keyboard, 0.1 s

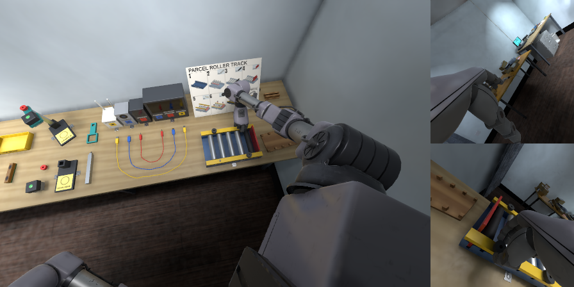R 154 845 453, 0 100 -1, 12 -1 -99, 27, tips 15 25 124, 22 67 125, 5 66 125, -11 40 66, -27 37 60. L -487 627 -348, 4 89 -45, 36 41 84, 96, tips 15 12 123, 26 -105 124, 5 -106 125, -16 -106 122, -40 -102 103. Base. Head -60 68. Camera 924, 0 93 38, 100 0 0

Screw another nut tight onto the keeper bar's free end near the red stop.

R> e3 x4 thumb 0 -4 0 index 0 -2 0 middle 0 -1 0
